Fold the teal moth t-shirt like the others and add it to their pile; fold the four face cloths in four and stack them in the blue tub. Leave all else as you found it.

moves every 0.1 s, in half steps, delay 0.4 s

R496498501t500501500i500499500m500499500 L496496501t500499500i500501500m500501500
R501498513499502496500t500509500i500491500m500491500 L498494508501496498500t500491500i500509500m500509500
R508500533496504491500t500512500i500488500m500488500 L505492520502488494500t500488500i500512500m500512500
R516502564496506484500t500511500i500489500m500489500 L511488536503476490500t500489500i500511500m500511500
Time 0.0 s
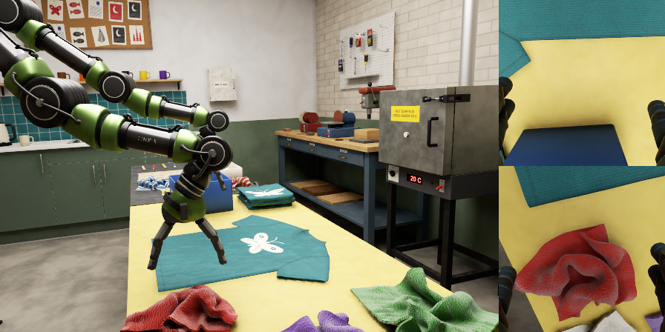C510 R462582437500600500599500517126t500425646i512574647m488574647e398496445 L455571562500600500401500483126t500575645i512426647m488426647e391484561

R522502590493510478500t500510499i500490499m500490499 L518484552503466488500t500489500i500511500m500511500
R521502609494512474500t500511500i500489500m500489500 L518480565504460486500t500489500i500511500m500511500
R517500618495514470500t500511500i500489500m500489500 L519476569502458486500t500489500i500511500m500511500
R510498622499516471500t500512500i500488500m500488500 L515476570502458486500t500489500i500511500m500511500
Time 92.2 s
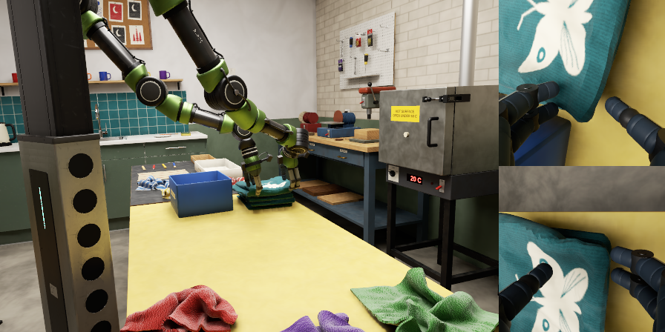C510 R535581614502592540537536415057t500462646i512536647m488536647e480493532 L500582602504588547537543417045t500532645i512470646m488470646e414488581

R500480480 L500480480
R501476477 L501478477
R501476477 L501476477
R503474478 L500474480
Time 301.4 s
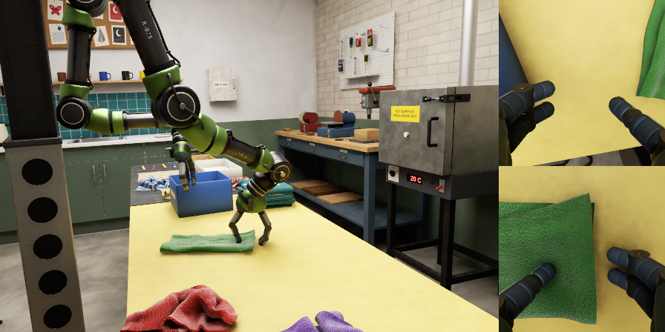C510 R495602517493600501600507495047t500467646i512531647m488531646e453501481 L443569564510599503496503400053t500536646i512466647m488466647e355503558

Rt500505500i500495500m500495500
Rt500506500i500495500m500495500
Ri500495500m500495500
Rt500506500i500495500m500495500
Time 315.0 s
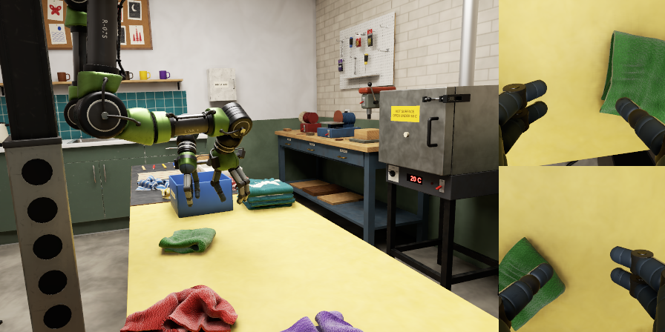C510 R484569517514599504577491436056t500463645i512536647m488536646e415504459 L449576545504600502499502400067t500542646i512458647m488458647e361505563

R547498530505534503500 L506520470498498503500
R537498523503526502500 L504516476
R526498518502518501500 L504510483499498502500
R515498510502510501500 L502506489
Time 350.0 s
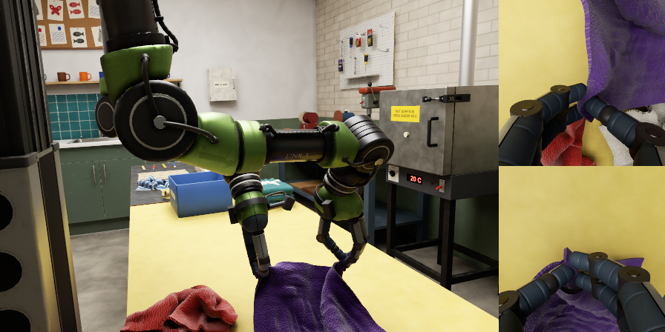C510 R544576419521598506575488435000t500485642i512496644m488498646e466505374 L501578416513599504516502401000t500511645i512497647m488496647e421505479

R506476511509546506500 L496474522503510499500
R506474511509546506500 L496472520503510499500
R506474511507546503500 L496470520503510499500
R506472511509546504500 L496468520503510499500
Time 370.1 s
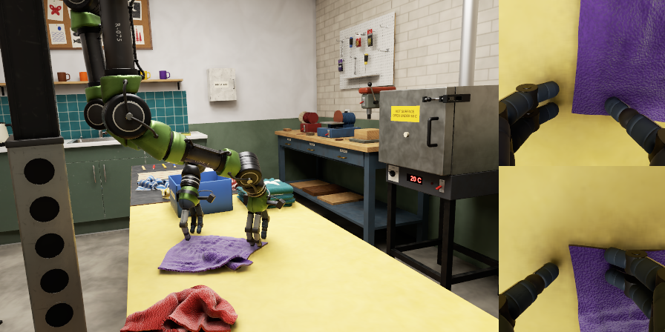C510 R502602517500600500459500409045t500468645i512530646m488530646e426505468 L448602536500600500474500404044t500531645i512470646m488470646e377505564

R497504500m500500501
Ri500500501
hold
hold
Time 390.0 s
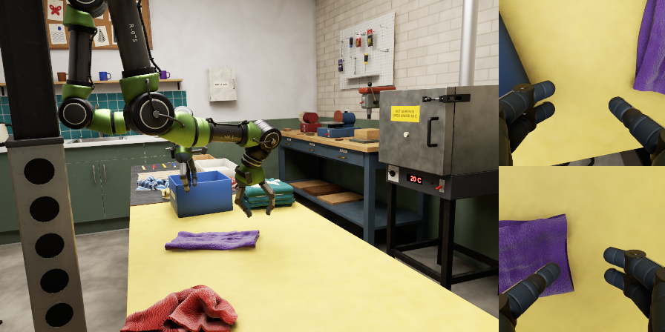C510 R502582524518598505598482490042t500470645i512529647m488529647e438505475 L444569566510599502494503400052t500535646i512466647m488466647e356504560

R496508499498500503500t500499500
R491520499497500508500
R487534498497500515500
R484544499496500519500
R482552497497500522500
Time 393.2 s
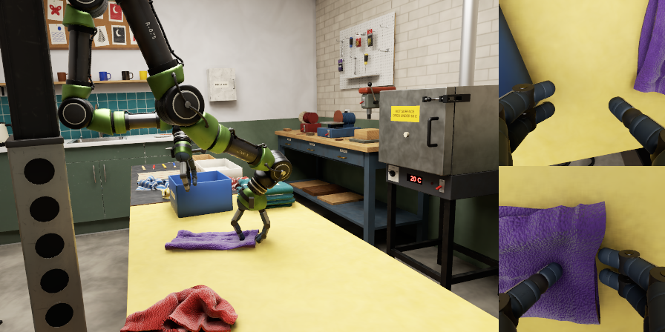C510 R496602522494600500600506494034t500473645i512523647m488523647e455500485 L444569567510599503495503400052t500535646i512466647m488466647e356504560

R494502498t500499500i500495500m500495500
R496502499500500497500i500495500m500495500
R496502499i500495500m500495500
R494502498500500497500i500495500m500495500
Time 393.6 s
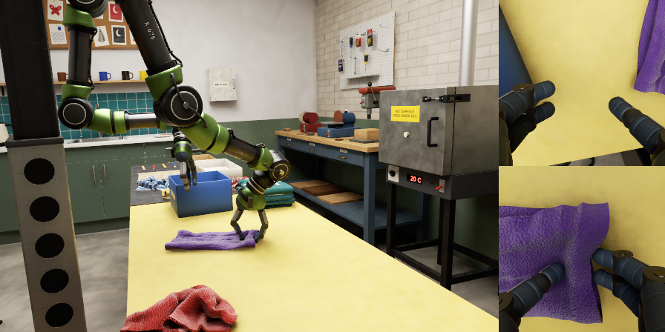C510 R495602522495600500600505494024t500476645i512517647m488517647e453501484 L444569567510599503495503400052t500535646i512466647m488466647e356504560

Ri500494500m500495500
R494502498i500494500m500495500
Ri500494500m500495500
Ri500494500m500494500
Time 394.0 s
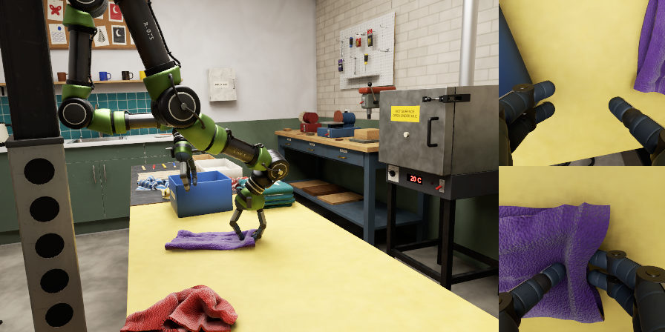C510 R495602522496600500600504494019t500476645i512512647m488512647e452501484 L444569567510599503495503400052t500535646i512466647m488466647e356504560

Ri500494500m500494500
Ri500494500m500494500
Rt500504500i500495498m500495498
Rt500515496i500488494m500488494
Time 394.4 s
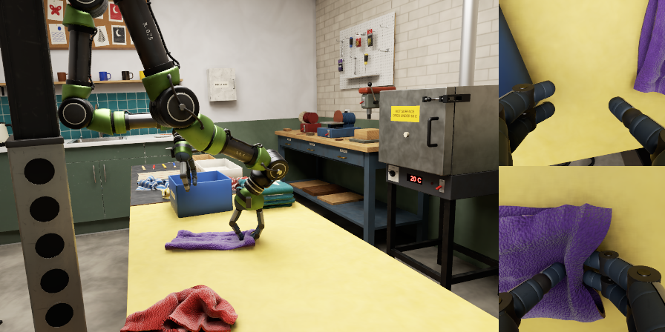C510 R494602522496600500600504494013t500476645i512506647m488507647e451501483 L444569567510599503495503400052t500535646i512466647m488466647e356504560

Rt500524491i500482489m500482489
Rt500525489i500481488m500481488
R498502499i500482489m500480489
R498502499m500481489
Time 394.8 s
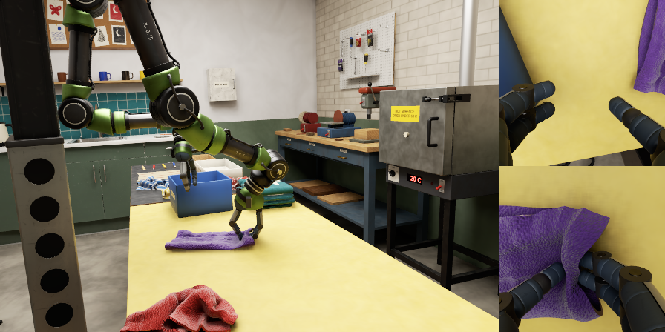C510 R494602522496600500600504494009t500476645i512501647m488503647e451501483 L444569567510599503495503400052t500535646i512466647m488466647e356504560

hold
R497496498501500496500
R494488498501500491500
R488474499503500485500
R486460500505500479500
R478452500506500477500
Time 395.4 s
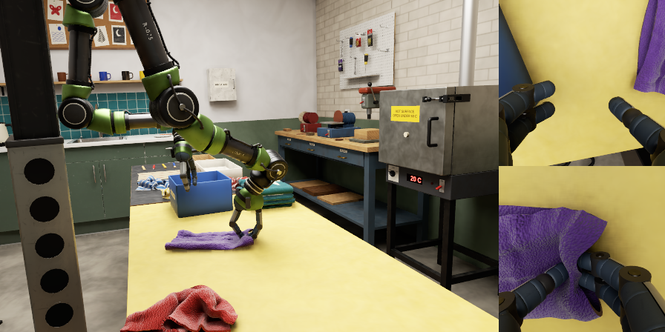C510 R494602522496600500600504494003t500480643i512499645m488502646e451502483 L444569567510599503495503400052t500535646i512466647m488466647e356504560

R474448499505500479500
R468450500505500482500
R466454500505500486500
R464456502504500488500t500522491
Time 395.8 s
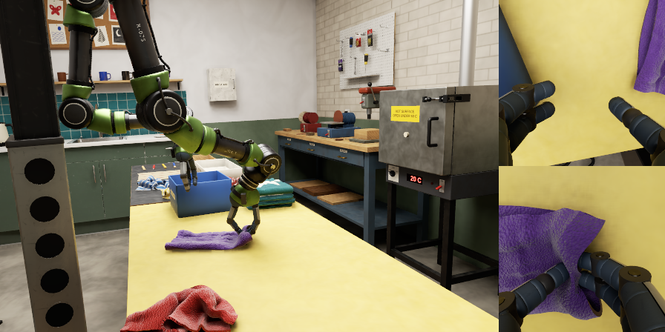C510 R493598522505600502600495494003t500480643i512499645m488502646e444504479 L444569567510599502495503400052t500535646i512466647m488466647e356504560

R462458503502500490500
R460460501502500490500
R456464501503500492500
R451470500503500492500
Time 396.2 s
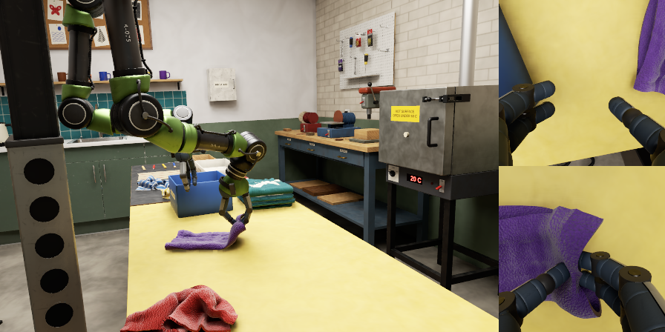C510 R488590523515599504599485494003t500481643i512499646m488502646e432505472 L444569567510599503495503400052t500535646i512466647m488466647e356504560

R448476501502500494500
R446484501500500493500
R444488503
R444494503499502494500
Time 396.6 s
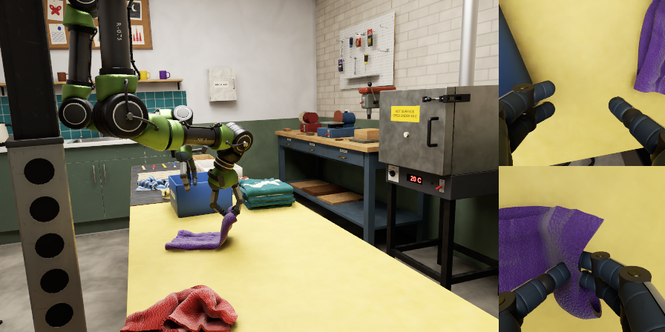C510 R481583523521598506598480494003t500481643i512499646m488502647e424505466 L444569567510599502495503400052t500535646i512466647m488466647e356504560

R444496503
R444502503498500496500
R444508503
R447516502496500499500
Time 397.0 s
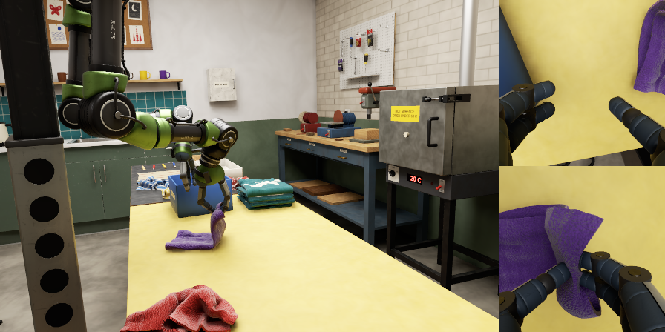C510 R472580523524597506597476494003t500481643i512500646m488502647e418504459 L444569567510599503495503400052t500535646i512466647m488466647e356504560

R450524502496502502500
R456528504495502504500
R461528504495502504500
R468524504
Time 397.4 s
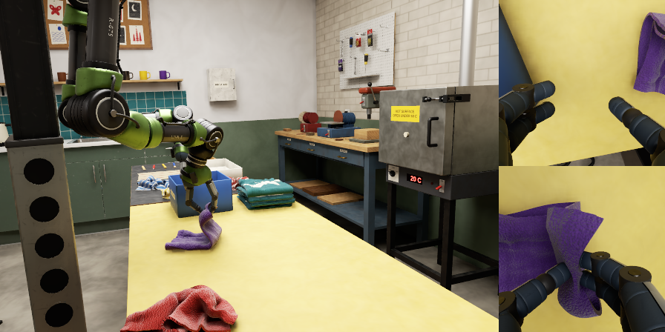C510 R463581524526596504596474494003t500481643i512500646m488502647e416503453 L444569567510599503495503400052t500535646i512466647m488466647e356504560

R474518502496500502500
R482512502
R490506500
hold
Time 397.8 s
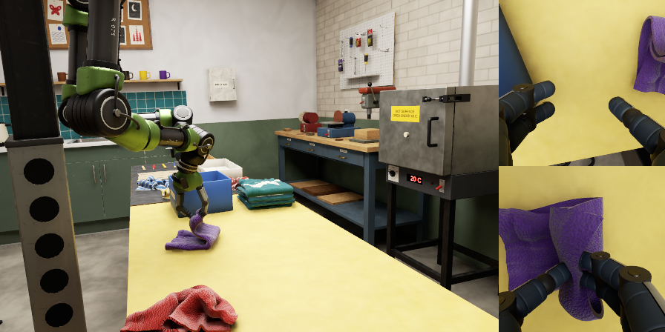C510 R456585525525597501597475493003t500481643i512500646m488502647e418503451 L444569567510599503495503400052t500535646i512466647m488466647e356504560

hold
hold
R494504498500502497500
R490508500
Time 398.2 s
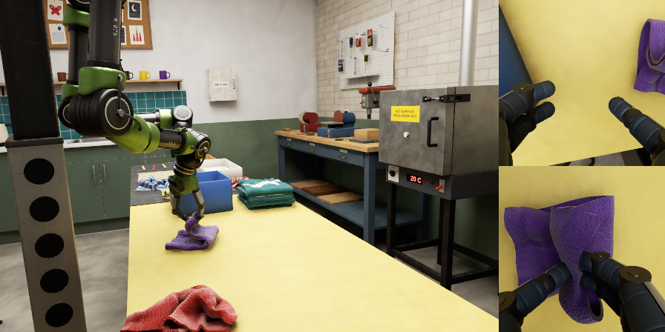C510 R453588525524597500597476494003t500481643i512500646m488502647e419503451 L444569567510599503495503400052t500535646i512466647m488466647e356504560

R486516500499502492500
R482520502500500490500
R477524501498500489500
R477524501498500489500
R479524502500502490500
R480524501500502490500
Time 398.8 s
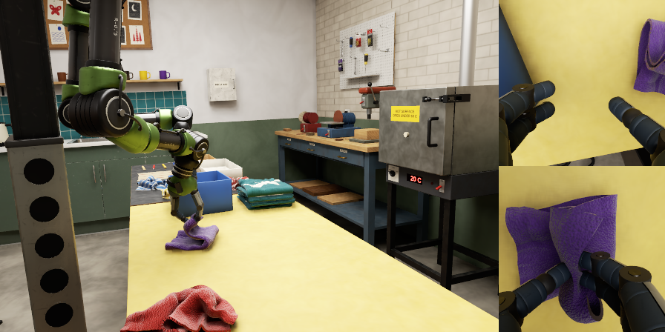C510 R452589525526597499596474493003t500481643i512500646m488502647e419503451 L444569567510599503495503400052t500535646i512466647m488466647e356504560

R482522502500502493500
R484520501500500493500
R487516501
R490512500501500496500
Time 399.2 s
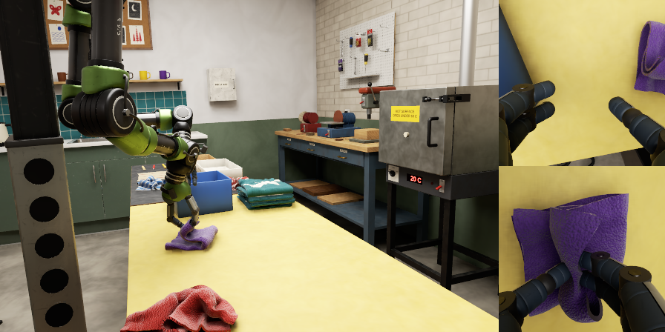C510 R448593525533594498594467493003t500481643i512500646m488502647e422503449 L444569567510599503495503400052t500535646i512466647m488466647e356504560

R494508501
hold
hold
R498500499
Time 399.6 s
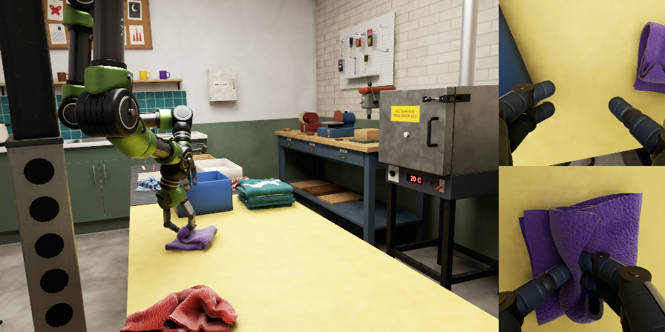C510 R446597526537593497593463493003t500481643i512500646m488503647e424503449 L444569567510599503495503400052t500535646i512466647m488466647e356504560

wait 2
R496500499t500518492i500486491m500484490
R494500498t500506498i500504498m500501497
R491498499t500492502i500518500m500521500
R491498499t500486503i500524501m500521500
R490498500t500483503i500526501m500526500
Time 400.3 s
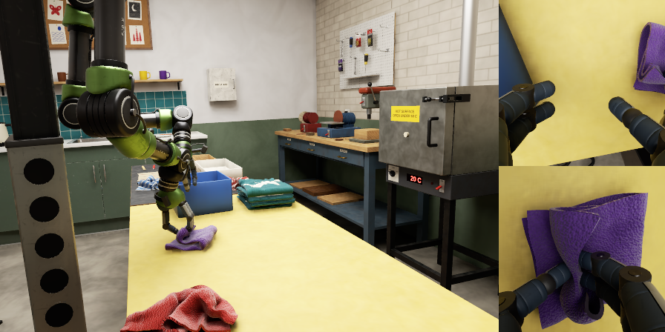C510 R446597526537593498592463492003t500482643i512500646m488503647e424503449 L444569567510599503495503400052t500535646i512466647m488466647e356504560

R492498501t500490502i500519501m500516500
R492498501t500497500i500510500m500508500
R492498501
R490498500
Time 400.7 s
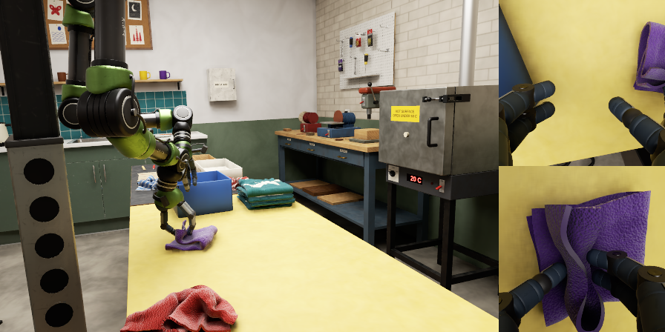C510 R444597526537593497592463492028t500473645i512517646m488520647e424503449 L444569567510599503495503400052t500535646i512466647m488466647e356504560

R491498499
R491496499
R491496499
R490498500
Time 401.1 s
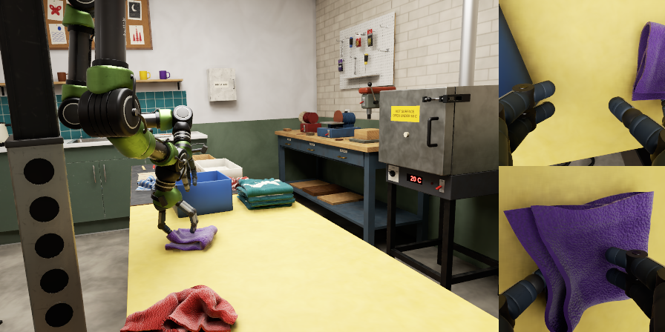C510 R443597526537593498592463492046t500468645i512531647m488531647e425503449 L444569567510599503495503400052t500535646i512466647m488466647e356504560

R488498499
R483498500499500502500
R473494501
R460492501499500504500
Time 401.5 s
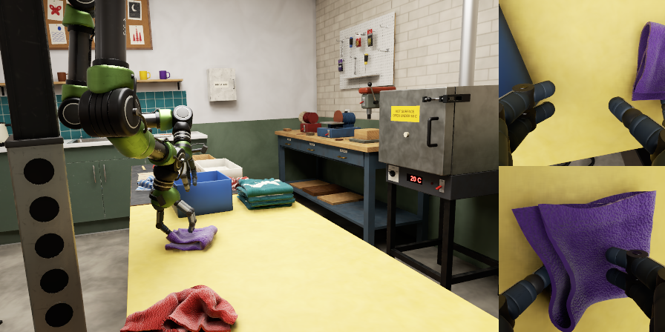C510 R441597526537593498592463492046t500468645i512531647m488531647e425503448 L444569567510599503495503400052t500535646i512466647m488466647e356504560

R450488502501500506500
R454474500502498511500
R466460496501498516500
R486450492503498519500
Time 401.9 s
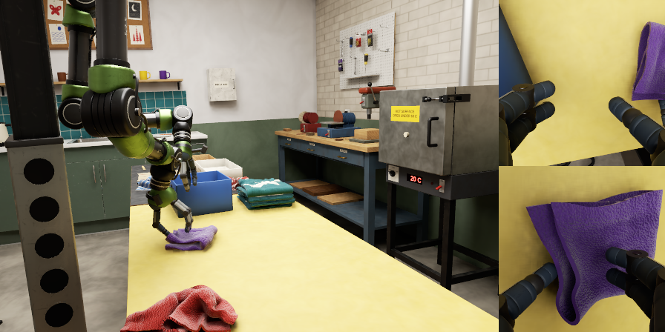C510 R438596526537593497593463492046t500468645i512531647m488531647e426503448 L444569567510599503495503400052t500535646i512466647m488466647e356504560

R502448490503498519500
R522452486504502515500
R537460482505506511500
R547468482505510506500
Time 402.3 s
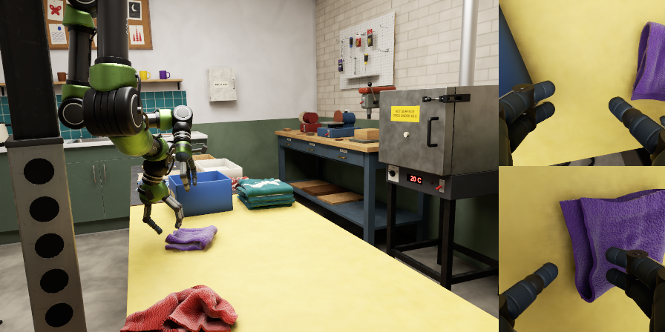C510 R431592526531595498595469493046t500468645i512531647m488531647e428502446 L444569567510599503495503400052t500535646i512466647m488466647e356504560

R551474479505512503500
R554476479506514502500
R555476480504514501500
R554478479504512501500
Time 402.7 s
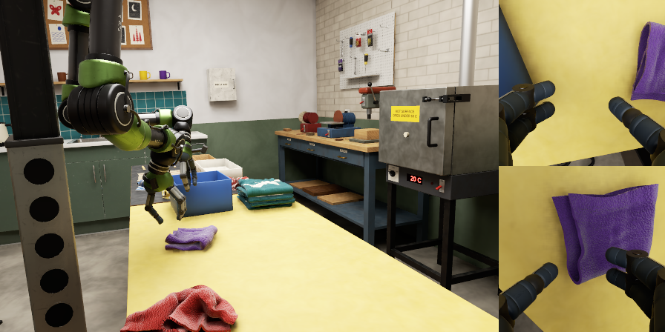C510 R436583523521598501597479490046t500468645i512531647m488531647e421501441 L444569567510599503495503400052t500535646i512466647m488466647e356504560

R554478482504512501500
R554480479504512501500
R554478482504512501500
R554478482504512501500
